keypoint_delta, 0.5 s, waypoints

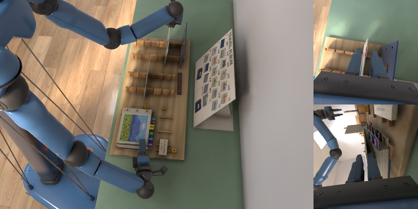R -61 1334 707, -8 10 99, -1 100 -10, 14. L 77 1198 1341, -4 83 55, 99 12 -9, 24. Base. Camera 1399, 0 82 57, 100 0 0

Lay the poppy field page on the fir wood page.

R496490471500500500503500500 L500500500 B500500500
